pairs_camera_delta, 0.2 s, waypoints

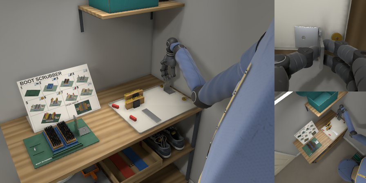R 219 -99 1713, -4 83 56, -58 -48 66, 0, tips 0 -11 176, 15 11 178, -15 11 177. Base. Camera 901, 1 -86 -52

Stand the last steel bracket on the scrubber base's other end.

position x=-2 y=-13 z=-9 thumb thumb_x=+0 thumb_y=+31 thumb_z=-20 index index_x=+0 index_y=-26 index_z=-13 middle middle_x=+0 middle_y=-25 middle_z=-13 | base forward=+0 left=+0 turn_left=+0.0
